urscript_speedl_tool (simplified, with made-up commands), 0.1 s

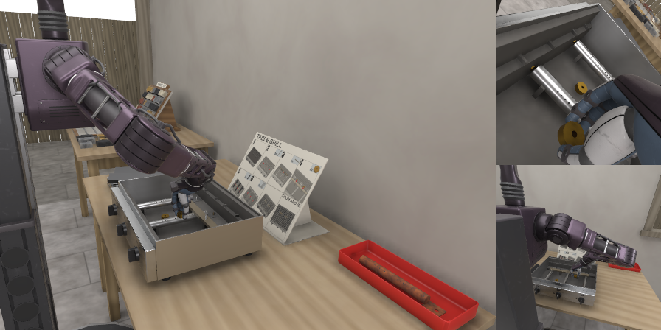R -182 451 918, 0 100 0, -61 0 79, 18, tips 12 22 104, 20 54 105, 5 53 105, -8 34 48, -18 34 43. Base. Camera 537, 1 31 95, 100 -3 0

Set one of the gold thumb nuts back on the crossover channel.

speedl(in_tool([-0.168, -0.028, -0.035, 0.02, -0.02, -0.61]), a=5)
rq_move(243)
set_thumb([0.000, 0.000, 0.000])
set_index([0.000, 0.000, 0.000])
set_middle([0.000, 0.000, 0.000])
set_ring([-0.009, 0.009, -0.009])
set_little([-0.003, 0.009, 0.002])
set_base([0.000, 0.000, 0.00])
